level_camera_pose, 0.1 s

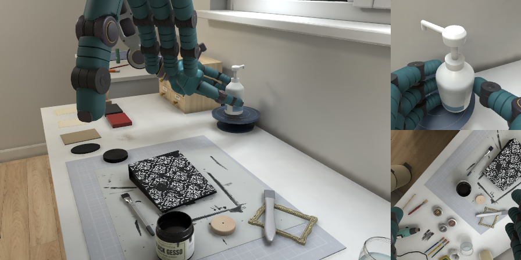R -80 112 469, 0 100 0, 32 0 95, 202, tips 0 -119 232, 37 116 235, 0 116 235, -37 116 235. L 133 340 1098, 90 43 9, 11 -1 -99, 56, tips 0 42 231, 37 -37 233, 0 -42 234, -37 -42 234. Camera 465, 0 39 92, 100 0 0
R480528367500600500532500595202t500500500i500500500m500500500r500500500 L533585525590543509511499401056t500500500i500500500m500500500r500500500

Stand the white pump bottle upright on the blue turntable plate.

L533585524590543510511500401041t500481495i500506498m500514497r500513497
